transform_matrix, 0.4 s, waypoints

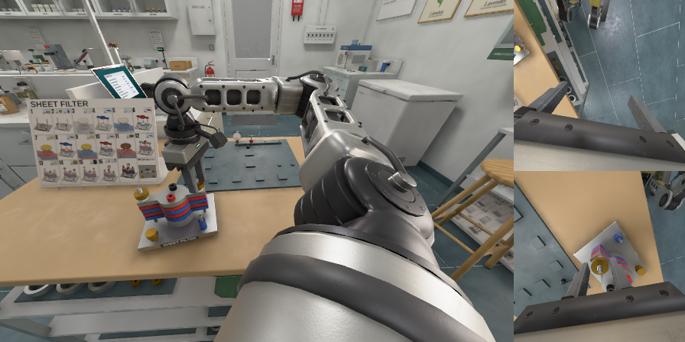R 372 -302 931, 0 0 -100, -32 95 0, 37. L 407 224 1171, 0 0 -100, 0 100 0, 110. Base. Head -62 36. Camera 81 -77 1210, 38 -71 -59, -88 -47 0
right matrix: -0.947 -0.322 -0.003 0.372 -0.322 0.947 0.002 -0.302 0.002 0.002 -1.000 0.931; gripper: 0.037
left matrix: -1.000 0.003 -0.003 0.407 0.003 1.000 -0.001 0.224 0.003 -0.001 -1.000 1.171; gripper: 0.110
base: 0.000 0.000 0.000
head: -1.082 0.629

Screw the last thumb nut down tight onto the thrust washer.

right matrix: -0.988 0.155 -0.001 0.372 0.155 0.988 0.000 -0.302 0.001 0.000 -1.000 0.931; gripper: 0.004
left matrix: -1.000 0.016 -0.001 0.407 0.016 1.000 -0.002 0.223 0.001 -0.002 -1.000 1.172
